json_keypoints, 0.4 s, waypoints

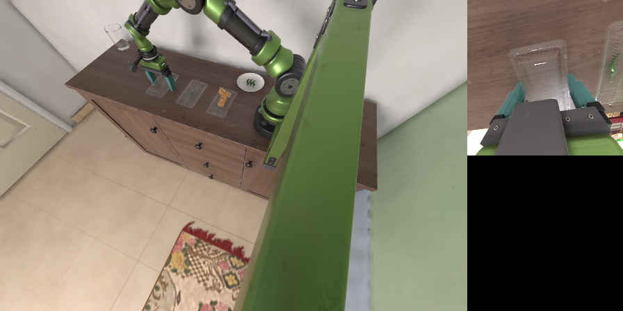R 524 -6 27, 0 0 -100, -100 0 0, 86. Camera 3 442 525, 16 -41 -90, -93 -37 0
{"arm": {"points": [523.8, -5.9, 147.0, 576.5, -5.5, 26.9, 470.9, -5.6, 27.0]}}

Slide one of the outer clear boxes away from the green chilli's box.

{"arm": {"points": [589.9, -9.9, 145.7, 641.7, -9.5, 25.8, 538.2, -9.6, 25.7]}}
